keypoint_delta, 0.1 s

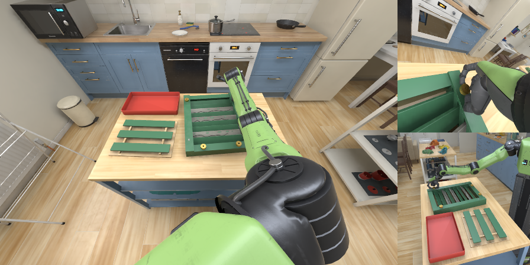R 225 533 694, 0 100 0, 69 0 73, 6, tips 4 32 106, 30 62 108, 6 44 73, -10 41 65. Base. Head -35 52. Camera 585, 0 79 62, 100 0 0

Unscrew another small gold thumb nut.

R500500500496500497504500505t503496500i497505500m500500500r500500500 B500500500 E500500
